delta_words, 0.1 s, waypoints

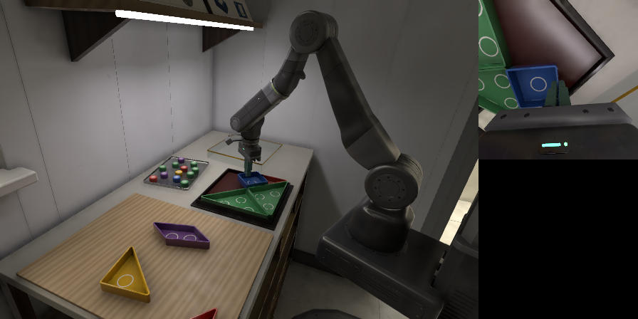R 62 503 960, 0 100 -1, -39 1 92, 3. Base. Camera 548, 2 42 91, 100 -6 0

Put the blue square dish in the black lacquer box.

R right 2 down 4 near 1 cw 1 close 3 B500500500
